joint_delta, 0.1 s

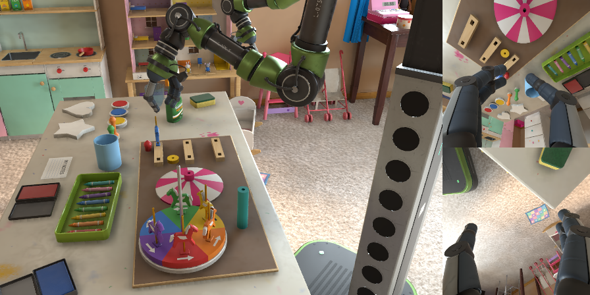R joints 2 49 28 -1 -116 -2, 651 -240 176, 2 0 -100, 100 0 2, 126, tips 0 -75 146, 12 74 147, -12 74 147. L joints 16 1 116 -32 -94 -115, 471 378 247, 14 -7 -99, 6 100 -6, 31, tips 0 24 146, 12 -24 147, -12 -23 147. Torso joints 748. Base. Camera -336 1076 707, 56 -66 -50, -76 -65 0

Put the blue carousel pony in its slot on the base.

R500500501500500500500 L448568402520542446501t500500500i500500500m500500500 B500500500
